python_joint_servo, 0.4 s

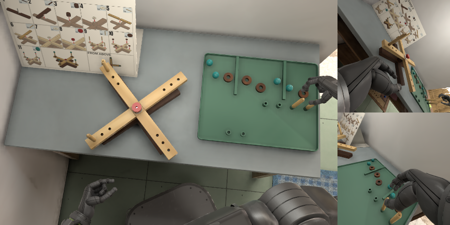R joints -45 53 36 80 111 -53 -40, 292 -556 143, 4 40 -91, 100 -8 0, 30, tips 13 18 104, 20 60 105, 5 60 105, -8 34 55, -18 33 50. L joints -29 34 -19 101 132 -32 -13, 287 109 107, 1 -100 1, -91 0 41, 8, tips 12 -25 105, 13 -54 106, 6 -37 62, -8 -33 55, -18 -33 50. Torso joints 857. Base. Camera 187 -37 1130, 23 -10 -97, -40 -92 0
right.servo_j([-0.778, 0.924, 0.633, 1.394, 1.929, -0.929, -0.690])
right.gripper.move(0.030)
right.move_thumb(0.013, 0.018, 0.104)
right.move_index(0.020, 0.060, 0.105)
right.move_middle(0.005, 0.060, 0.105)
right.move_ring(-0.008, 0.034, 0.055)
right.move_little(-0.018, 0.033, 0.050)
left.servo_j([-0.514, 0.601, -0.325, 1.756, 2.301, -0.562, -0.219])
left.gripper.move(0.008)
left.move_thumb(0.012, -0.025, 0.105)
left.move_index(0.013, -0.054, 0.106)
left.move_middle(0.006, -0.037, 0.062)
left.move_ring(-0.008, -0.033, 0.055)
left.move_little(-0.018, -0.033, 0.050)
torso.move(0.857)
base.move(0.000, 0.000, 0.000)

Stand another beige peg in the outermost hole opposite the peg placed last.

right.servo_j([-0.667, 0.903, 0.521, 1.295, 1.922, -0.914, -0.753])
left.move_index(0.012, -0.054, 0.106)
left.move_ring(-0.009, -0.033, 0.055)
